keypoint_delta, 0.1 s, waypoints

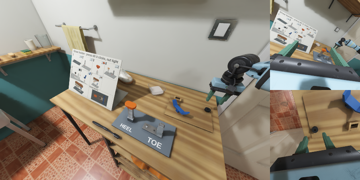R 427 370 359, 0 100 1, -91 -1 41, 50. L -360 175 157, 58 7 81, 79 -26 -55, 110. Base. Camera 468, 0 64 77, 100 0 0

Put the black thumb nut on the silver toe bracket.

R500540499504501498495500501 L500500500 B500500500
